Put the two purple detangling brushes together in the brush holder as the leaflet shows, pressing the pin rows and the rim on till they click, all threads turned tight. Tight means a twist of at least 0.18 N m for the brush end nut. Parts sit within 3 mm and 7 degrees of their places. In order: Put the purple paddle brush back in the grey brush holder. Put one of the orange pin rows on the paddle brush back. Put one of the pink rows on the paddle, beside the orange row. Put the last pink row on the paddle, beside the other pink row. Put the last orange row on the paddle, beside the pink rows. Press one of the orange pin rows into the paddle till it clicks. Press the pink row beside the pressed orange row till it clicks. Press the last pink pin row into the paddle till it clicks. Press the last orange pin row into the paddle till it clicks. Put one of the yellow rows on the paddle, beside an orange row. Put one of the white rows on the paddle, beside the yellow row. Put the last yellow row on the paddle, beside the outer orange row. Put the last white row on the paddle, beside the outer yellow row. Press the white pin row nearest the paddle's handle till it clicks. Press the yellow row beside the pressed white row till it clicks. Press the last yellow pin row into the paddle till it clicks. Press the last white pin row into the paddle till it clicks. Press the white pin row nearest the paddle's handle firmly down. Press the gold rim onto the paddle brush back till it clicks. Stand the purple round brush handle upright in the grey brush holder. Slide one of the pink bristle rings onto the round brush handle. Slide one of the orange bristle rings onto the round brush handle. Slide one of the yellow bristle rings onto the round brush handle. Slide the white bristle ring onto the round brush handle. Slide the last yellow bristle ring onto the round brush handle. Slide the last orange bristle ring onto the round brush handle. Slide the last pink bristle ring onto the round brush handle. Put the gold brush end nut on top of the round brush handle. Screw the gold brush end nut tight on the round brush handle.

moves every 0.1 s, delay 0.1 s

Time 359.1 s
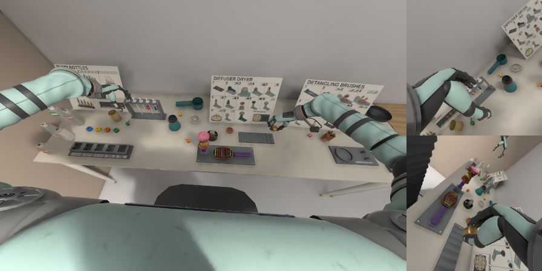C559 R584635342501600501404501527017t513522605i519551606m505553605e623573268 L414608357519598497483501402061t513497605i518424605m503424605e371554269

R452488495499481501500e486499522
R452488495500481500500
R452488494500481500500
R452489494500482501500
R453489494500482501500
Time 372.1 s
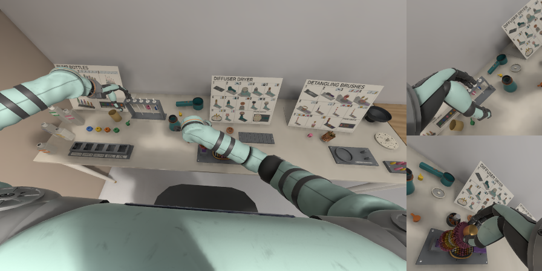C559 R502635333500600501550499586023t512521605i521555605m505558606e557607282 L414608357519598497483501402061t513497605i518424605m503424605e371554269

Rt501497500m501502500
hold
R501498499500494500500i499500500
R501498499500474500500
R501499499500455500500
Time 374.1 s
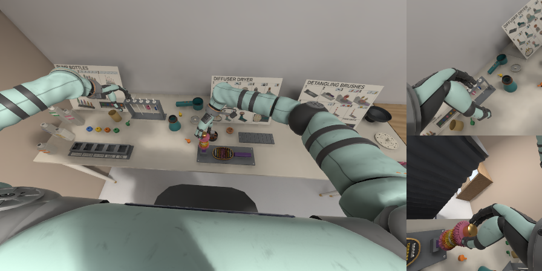C559 R502635333499600499425499434032t513517605i520561605m506562605e572573306 L414608357519598497483501402061t513497605i518424605m503424605e371554269

hold
hold
hold
R500499499t500506500i500495500m500494500
hold
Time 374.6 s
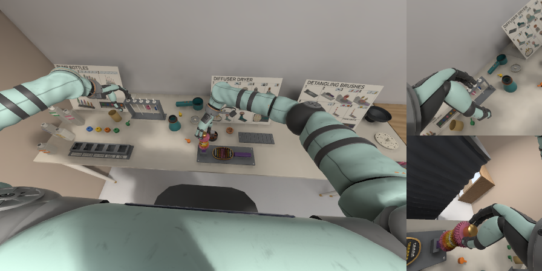C559 R502635333499600499426499432032t513517605i520561605m506562605e570573306 L414608357519598497483501402061t513497605i518424605m503424605e371554269

Ri500494500m500494500
Rt500505500i500494500m500494500
Rt500500499i500494500m500499500
Rt500504499i500498499m500497499
Rt501513496i499496498m499494497
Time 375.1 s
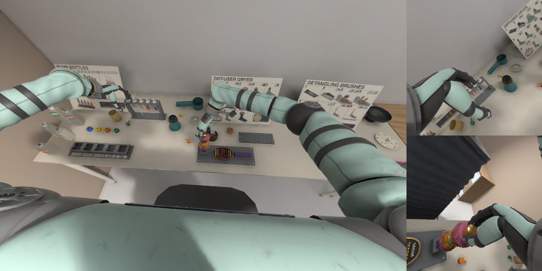C559 R502635333499600499426499432022t513521605i520554606m506555606e571573306 L414608357519598497483501402061t513497605i518424605m503424605e371554269

Rt502521494i499493497m499491496
R501499499501512500500t501516496i499494498m499493497
R501499499501534500500i499493498
R502498499500549500500t502516496i499492498m500493497
R503499499500553500500t502518495i499491498m500492497
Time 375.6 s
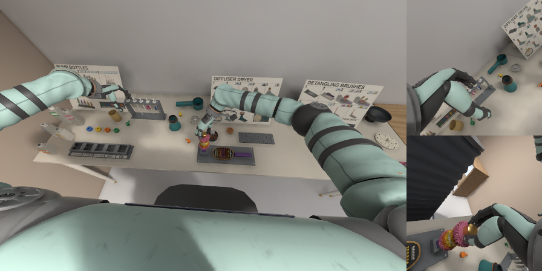C559 R502635333500600500412500452019t512523604i520554605m505554605e578573305 L414608357519598497483501402061t513497605i518424605m503424605e372554268

R502499499501551500500t503520493i499490497m500491496
R500499497501547501500e517490497
R499499497500545501500e512516489
R500499498500548501500i498490497
R501499500501552501500
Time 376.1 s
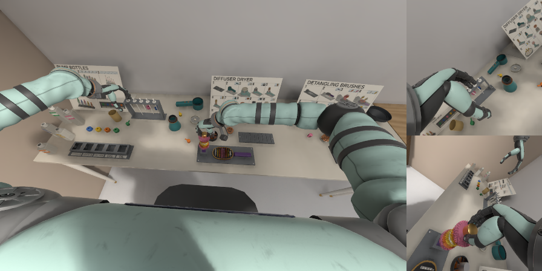C559 R502635333500600499409501542018t512523604i521554605m505554605e590571301 L414608357519598497483501402061t513497605i518424605m503424605e371554269

R501498500502554500500
R501498499502554499500
R500498499502554499500
R500498500501554499500
R500498500501554499500
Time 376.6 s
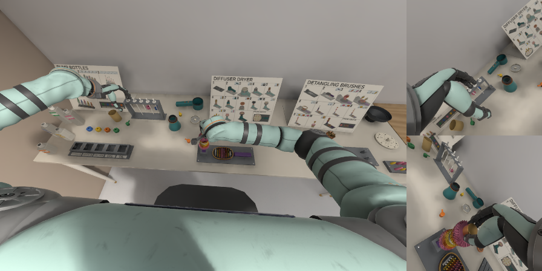C559 R502635333499600500487500599018t512523604i520554605m505554605e579591294 L414608357519598497483501402061t513497605i518424605m503424605e371554269

R500498498501548499500e444532475
R501499497501528498500
R501499498501510498500
R502498499501502499500
hold
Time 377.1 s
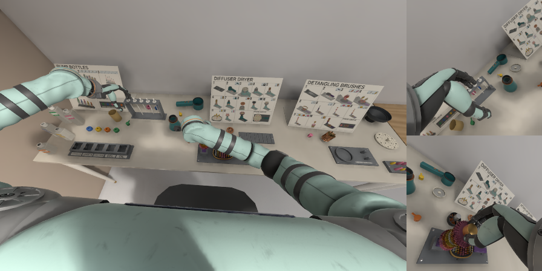C559 R502635333500600500551500586018t512523604i520554605m505554605e559604285 L415608357519598497483501402061t513497605i518424605m503424605e372554269

hold
Rt502515496i498492498m500493498
Rt501505499i499497499m500498499
Rt500499500i500501500m500501500
Rt500499500
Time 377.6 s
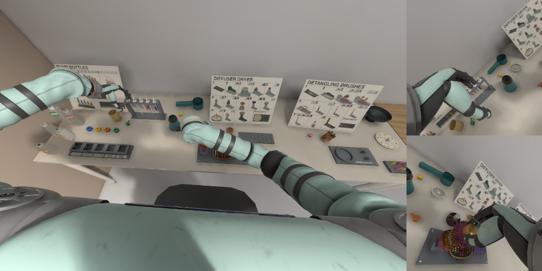C559 R502635333501600501551499586019t512523604i520555605m505555605e559604285 L414608357519598497483501402061t513497605i518424605m503424605e371554269

Rt500499500i500502500m500502500
Rt500498500i500502500m500502500
Rt500495500i500506500m500505500
Ri500505500
Rt500497500
Ri500501500
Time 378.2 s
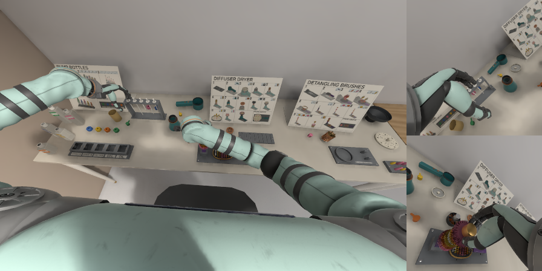C559 R502635333501600501551499586031t512517604i520561606m505561605e559604285 L414608357519598497483501402061t513497605i518424605m503424605e371554269

R501499499500496500500
R501498499500478500500t501500500
R501498499500458501500
R502499499500448501500e554459527
R502499499499446501500
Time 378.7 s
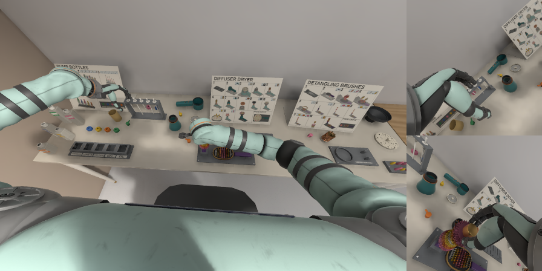C559 R502635333501600501510499599032t513517604i520562606m505561605e570598291 L415608357519598497483501402061t513497605i518424605m503424605e372554269

R502498499499446501500
R501497498499446501500
R500497498499446501500
R501498499499447501500
R501498500499451501500e497453520
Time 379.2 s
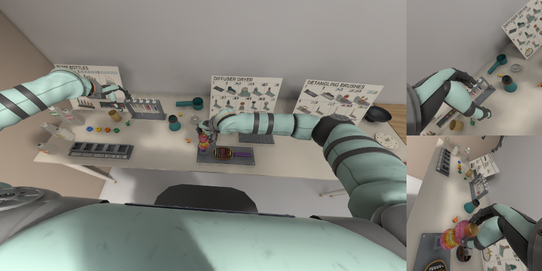C559 R502636333501600500420501560032t513517604i520562606m505561605e589577299 L414608357519598497483501402061t513497605i518424605m503424605e371554269

R502497502499456501500
R502497503499457501500e487498506
R500497500499452501500
R500497498499447502500
R500497498499446502500
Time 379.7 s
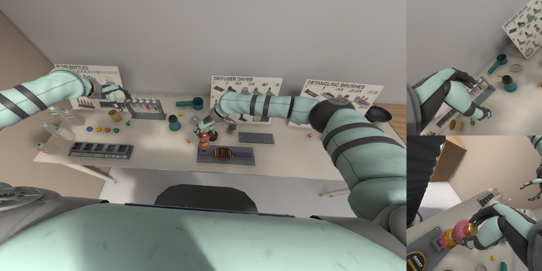C559 R502636333501600500403501475032t513517604i520562606m505561605e584568304 L414608357519598497483501402061t513497605i518424605m503424605e371554269

R499498498499459501500
R499498499500480500500
hold
hold
hold
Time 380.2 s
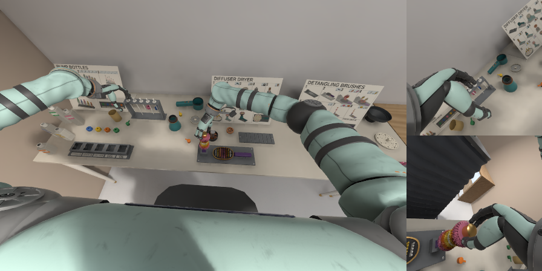C559 R502635333499600499426499432032t513517604i520562606m505561605e571572306 L414608357519598497483501402061t513497605i518424605m503424605e372554269

hold
hold
R501499499
hold
hold
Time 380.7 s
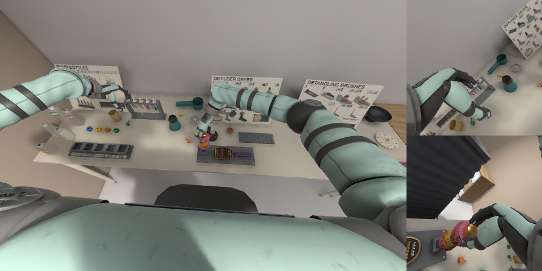C559 R502635333499600499426499433032t513517604i520562606m505561605e571571307 L414608357519598497483501402061t513497605i518424605m503424605e371554269

hold
Rt500503500i500496500m500497500
Rt500505500i500494500m500495500
Ri500494500m500495500
R501499499t500504500i500494500m500495500
Rt500504500i500494500m500495500
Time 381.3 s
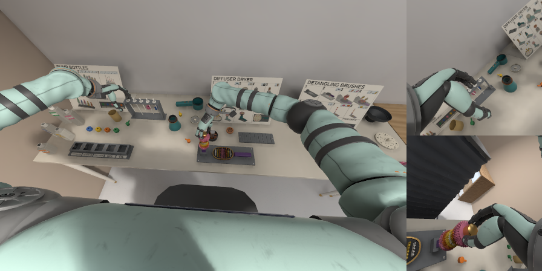C559 R502635333499600499426499433024t513520604i520557606m505557605e571572307 L414608357519598497483501402061t513497605i518424605m503424605e371554269

Rt500499500i500494500m500499500
Rt500504499i499497499m500498499
Rt501512497i499495498m500495498
Rt502520494i498493497m500492497
Rt501515496i499494498m500494498
R501498498500504500500i499493498m500493497
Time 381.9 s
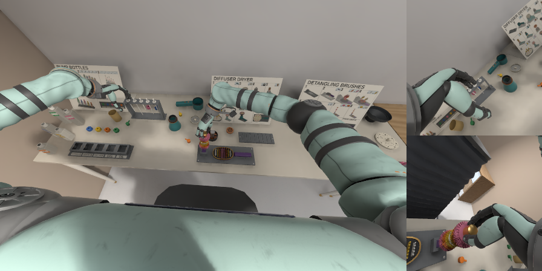C559 R502635333499600499426499433018t513523604i520552605m505555605e571572306 L414608357519598497483501402061t513497605i518424605m503424605e371554269

R501498498500523500500t501514496m500492497
R501499499500543500500t501515496e536494494
R502499499501551500500t502517495i498492497m499491496
R503499499501552500500t502519494i498491497m499490496
R502499498500547501500t503520494
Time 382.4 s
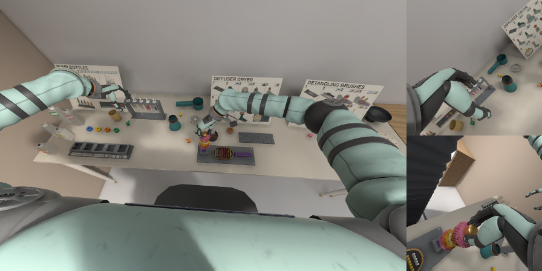C559 R502636334501600500402501480018t512523604i520552605m506555605e583568305 L414608357519598497483501402061t513497605i518424605m503424605e371554269

R500499497499541502500e512498496
R499499497500541501500e511530486
R500499498501547500500t503520493
R501499500501552500500
R501499500501555501500
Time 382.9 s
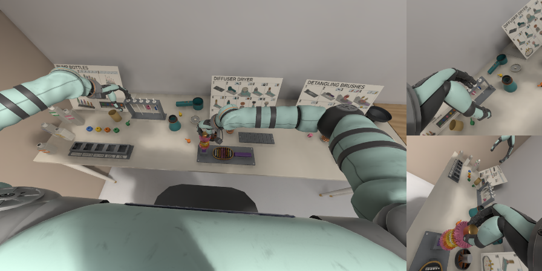C559 R502636333500600499428501569017t513523604i520552605m505554605e589577299 L414608357519598497483501402061t513497605i518424605m503424605e371554269

R500499499502554500500
R500499499502554499500
R500499499501554499500
R500498499501553499500
R501498498501545498500e449530478
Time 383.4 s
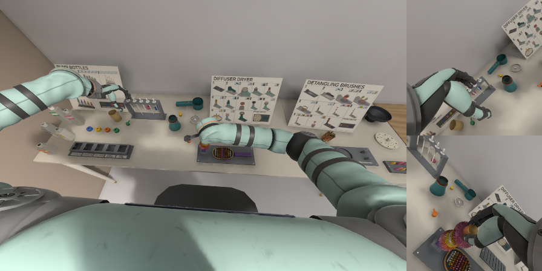C559 R502636334499600500512500599017t513523604i520552605m505555605e573594293 L414608357519598497483501402061t513497605i518424605m503424605e371554269

R501499497501524498500
R501499498501507499500
hold
hold
hold
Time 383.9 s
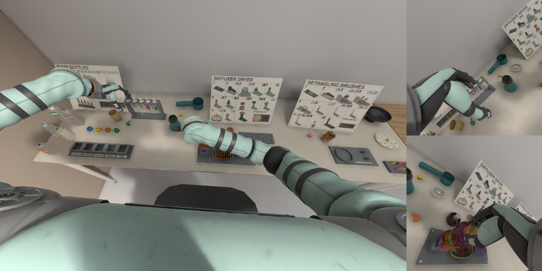C559 R502636333500600501551499586017t513523604i520552605m505555605e561602287 L415608357519598497483501402061t513497605i518424605m503424605e371554269

Rt502514496i499493498m500492497
Rt501504499i500498499m500498499
Rt500499500i500501500m500501500
Rt500499500i500501500m500501500
Rt500499500i500502500m500502500
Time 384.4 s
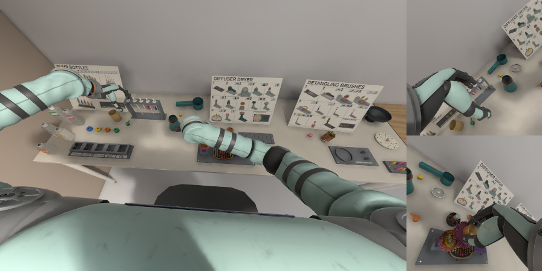C559 R502636333500600501551499586021t513522604i521553605m505556605e561602287 L414608357519598497483501402061t513497605i518424605m503424605e371554269

Rt500498500i500502500m500502500
Rt500495500i500508500m500506500
Rt500495500i499507500m500505500
Rt500497500m500503500
hold
R501498499500495500500
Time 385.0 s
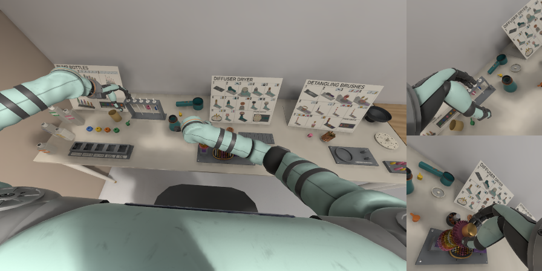C559 R502636333500600501551499586032t513517604i520561605m506562605e560602287 L414608357519598497483501402061t513497605i518424605m503424605e371554269

R501498499500475500500
R501498499500456500500
R502499499500448501500
R502498499499447501500
R502498499499447501500e538461512
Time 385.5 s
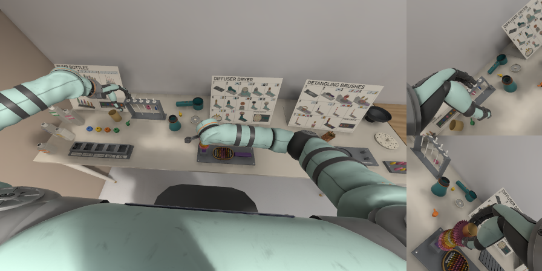C559 R502636333500600501488499599033t513516604i520562605m506562605e577591295 L414608357519598497483501402061t513497605i518424605m503424605e371554269

R501498499499446501500
R501498498499446501500
R501498498499448501500
R501497500499453501500
R502497503500460501500
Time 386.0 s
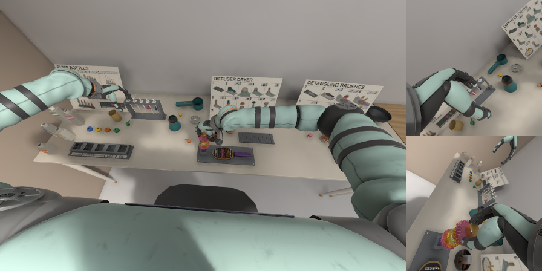C559 R502636333501600500410501543033t513516604i520562605m506562605e589570302 L414608357519598497483501402061t513497605i518424605m503424605e371554269

R501497503500461501500e490505503
R501497500499454501500
R501498497498448501500
R500497498499447501500
R499497499500455501500
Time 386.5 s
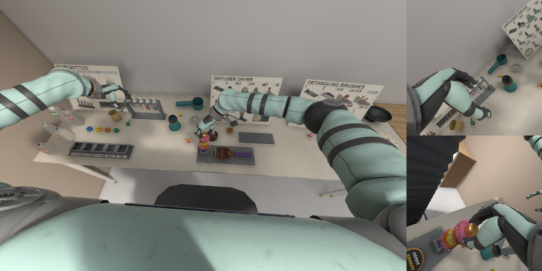C559 R502636333500600500409500459033t513516604i520562605m506562605e581570305 L414608357519598497483501402061t513497605i518424605m503424605e371554269

R499498499500476500500
R500499499500493499500
R502499498
hold
Rt500504500i500495500m500495500
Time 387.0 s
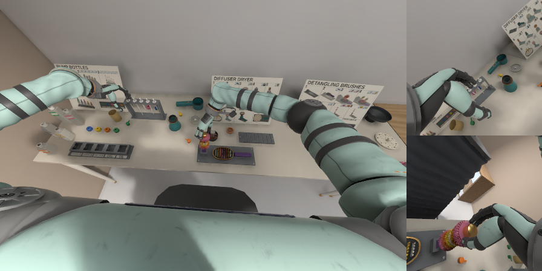C559 R502635333499600499426499433033t513516604i520562605m506562605e571571307 L414608357519598497483501402061t513497605i518424605m503424605e371554269

Rt500505500
Rt500505500i500495500m500495500
Rt500504500i500494500m500494500
Rt500501500i500495500m500499500
Rt500499500i500494500
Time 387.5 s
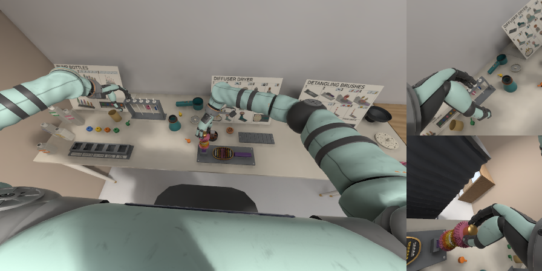C559 R502635333500600499426499433022t513520605i520555606m506556606e571571307 L414608357519598497483501402061t513497605i518424605m503424605e371554269

Rt500506499i500497499m500496498
Rt501514497i499495498m500493497
R501499499500508500500t501512497i499497498m500494498
R501499499500529500500t501512497
R501499499500546500500t501513497i499495499m499493498
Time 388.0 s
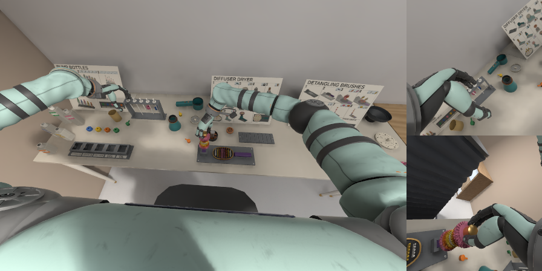C559 R502636333500600499419499442020t513522604i520553605m506555605e572571306 L414608357519598497483501402061t513497605i518424605m503424605e371554269

R503499499501553500500t502515496i499493498m499492497e536484495
R503499498501551500500t502517495i499492498m499491497
R501499497500545501500t502518494i499491497m500490496e514479501
R499499497500540502500t502519494e512508493
R499499497500542501500i498491497e511535484
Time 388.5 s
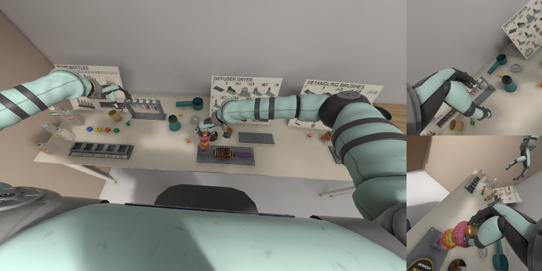C559 R502636333501600500404501528019t513523604i521553605m505555605e587563305 L414608357519598497483501402061t513497605i518424605m503424605e371554269

R501499499501549500500m499489496
R501499500502554500500
R501498500502555501500
R500498500501554500500
R500499499501554499500
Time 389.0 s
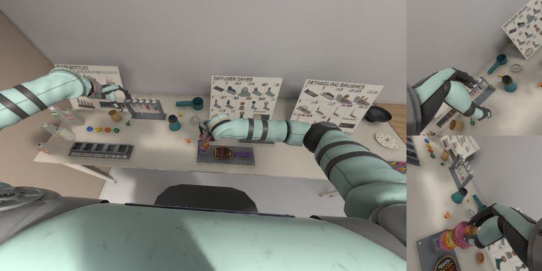C559 R502636333499600499467500594019t512523604i520553605m504555605e585583297 L414608357519598497483501402061t513497605i518424605m503424605e371554269

R500499499502554499500
R500498499502553499500e444535478
R501498498501539498500
R501498498501518498500
R501499498
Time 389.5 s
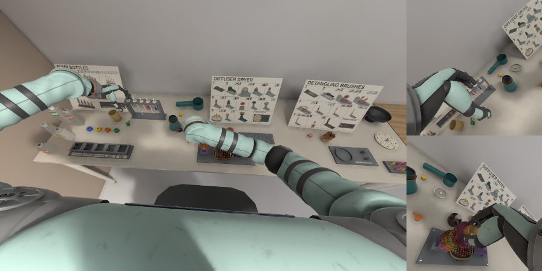C559 R502636333500600500549500587018t512523604i520553605m504555605e562601288 L414608357519598497483501402061t513497605i518424605m503424605e372554269

hold
hold
hold
Rt502512497i499495499m501494498
Rt500502500i500499500m500499500
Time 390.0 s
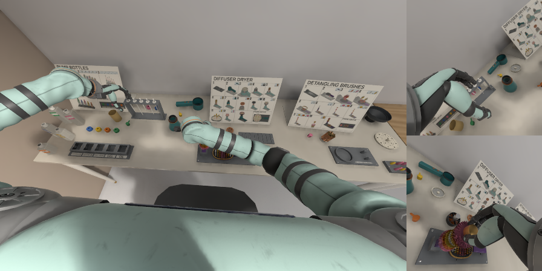C559 R502636333501600501551499586018t512523604i520553605m504555605e560602287 L414608357519598497483501402061t513497605i518424605m503424605e371554269

Rt500499500i500501500m500501500
Rt500499500i500501500m499501500
Rt500498500i500502500m500502500
Rt500498500i500503500m500502500
Rt500495500i500507500m500505500
Rt500497500m501504500
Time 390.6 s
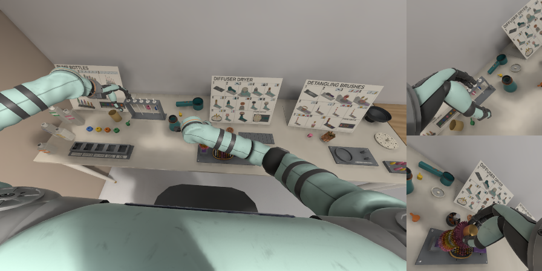C559 R502636333501600501551499586025t512519604i520556605m504558606e560602287 L414608357519598497483501402061t513497605i518424605m503424605e371554269

hold
hold
R501498499500491501500
R501498499500471501500
R502498499500454500500
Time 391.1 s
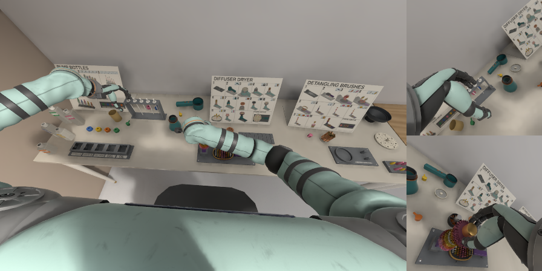C559 R502636333500600501533499594032t512517604i520562605m505562606e567598291 L414608357519598497483501402061t513497605i518424605m503424605e372554269

R502499499499448500500e550460523
R502498499499446501500
R502498499499446501500
R501498499499446501500
R500498498499446501500
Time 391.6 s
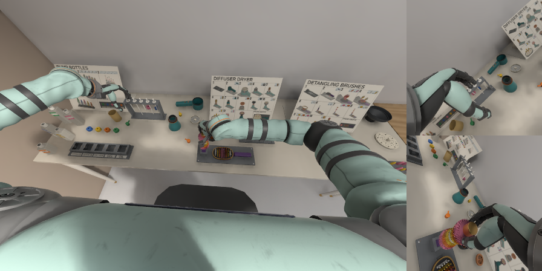C559 R502636333501600501446500584032t512517604i520562605m505562606e585582298 L414608357519598497483501402061t513497605i518424605m503424605e371554269

R501497499499449501500e504452518
R502497500499455501500
R502497503500461501500
R501497503500460501500e490511501
R501498500499453501500
